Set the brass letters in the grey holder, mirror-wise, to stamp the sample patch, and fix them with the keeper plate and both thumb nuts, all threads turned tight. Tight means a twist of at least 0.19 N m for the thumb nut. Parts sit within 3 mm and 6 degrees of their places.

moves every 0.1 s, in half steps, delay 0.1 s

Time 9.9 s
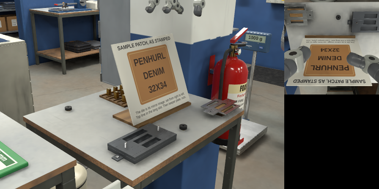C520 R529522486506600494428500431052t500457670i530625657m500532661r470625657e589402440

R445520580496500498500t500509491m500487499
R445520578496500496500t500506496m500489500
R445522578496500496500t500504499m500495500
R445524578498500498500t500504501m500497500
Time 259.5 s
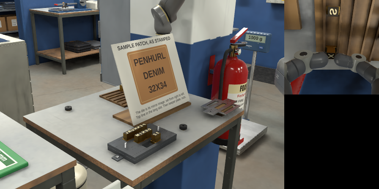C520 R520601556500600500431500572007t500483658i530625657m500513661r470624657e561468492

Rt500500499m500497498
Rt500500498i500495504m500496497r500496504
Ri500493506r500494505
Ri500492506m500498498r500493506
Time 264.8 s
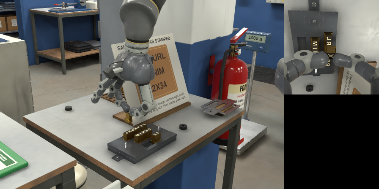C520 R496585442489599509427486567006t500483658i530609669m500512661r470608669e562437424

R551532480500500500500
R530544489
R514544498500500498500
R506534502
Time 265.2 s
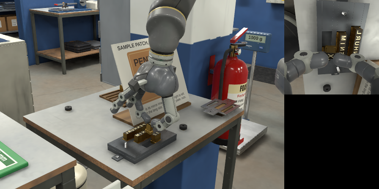C520 R506593438489599510427485567006t500483658i530609669m500512661r470608669e559439422

R502518502
hold
hold
hold
hold
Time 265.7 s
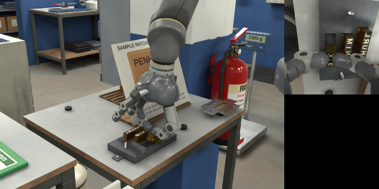C520 R507597439490599510427486567006t500483658i530609669m500512661r470608669e557440422

R502504502
R502506502502502500500
R502506502
R502504500500500500500
R502502498
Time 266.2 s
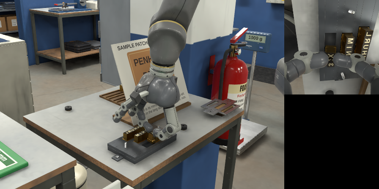C520 R507598439490599510428485568006t500483658i530609669m500512661r470608669e556441422

R500502500498500498500
R500504502496500494500
R498506504492500490500
R496506506490500488500
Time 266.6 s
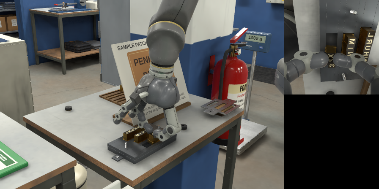C520 R507599439493599508427489568006t500483658i530609669m500512661r470608669e555442426

R496504506490500490500e492508542
hold
hold
hold
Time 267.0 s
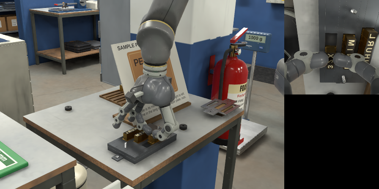C520 R507600440498600502427497568006t500483658i530609669m500512661r470608669e554443431

hold
Rt500502499m500498499
Rt500499500m500499500
Rt500498500m500502500
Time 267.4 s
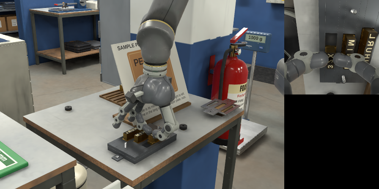C520 R507599440498600502427497568006t500483658i530609669m500512661r470608669e554443431

Rt500497500m500503500
Rt500498500i500504497m500505500r500505497
Ri500510493r500510494
Rt500501500i500512491r500512492
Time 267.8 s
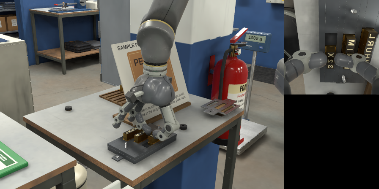C520 R507599440498600502427497568012t500480658i530611667m500516661r470611667e554443431

Ri500510492r500509493
R500498500i500507495r500506495
R500496500i500504497
R498486498500498500500m500500499r500502498
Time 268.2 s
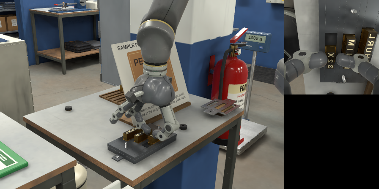C520 R507599440498600502427497568013t500481658i530623658m500517661r470623658e554443431

R494470494r500501499
R476466501500492500500
R449476518500482500500
R423490533500474498500i500500499
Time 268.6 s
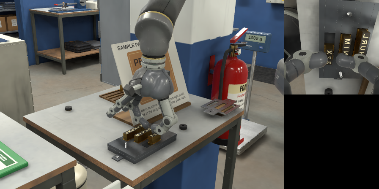C520 R503593440497600502424496564013t500481658i530624657m500517660r470624657e556441432

R409500541500470498500
R408504547500468500500i500501499
R408506549498468500500
R410506555498468500500
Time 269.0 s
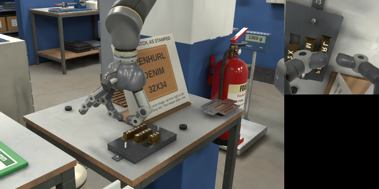C520 R483593449498600502411498545013t500481658i530625656m500517660r470625657e546450440

R412506559500468502500
R418504565500470502500
R429502573500470502500
R439502582500468502500
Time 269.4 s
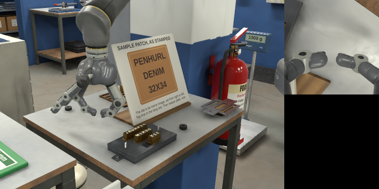C520 R464594463499600500402499521013t500481658i530625657m500517660r470625657e538462450

R453502592500468500500
R472500599500470500500
R490500602500470502500
R506498604500468502500
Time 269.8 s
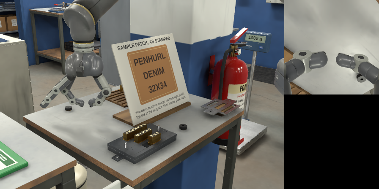C520 R455595484499600500400499497013t500481658i530625657m500517660r470625657e535471463

R518498603500468500500
R526496601502468500500
R534496599500468500500
R537492597500468500500
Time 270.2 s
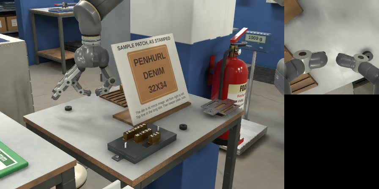C520 R460594507499600500404499471013t500481658i530625657m500517660r470625657e540475475

R539490597502470500500
R541490595502470500500
R545492592500468500500
R545494590500470500500
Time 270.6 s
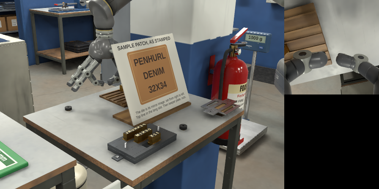C520 R469592529499600500414499449013t500481658i530625657m500517660r470625657e547478486

R543496583500472500500
R534506567502476498500
R526522551502484498500
R515532533500490500500
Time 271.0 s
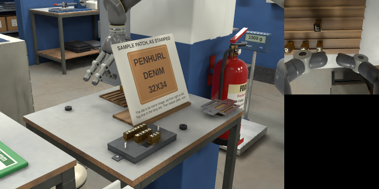C520 R478592545500600500426500432013t500481658i530625657m500517660r470625657e551483493

R509534516
R502522504
R500510498
hold
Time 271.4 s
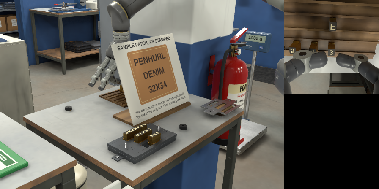C520 R480599549500600499428500430013t500481658i530625657m500517660r470625657e551486495

hold
hold
R500506500
R500512500
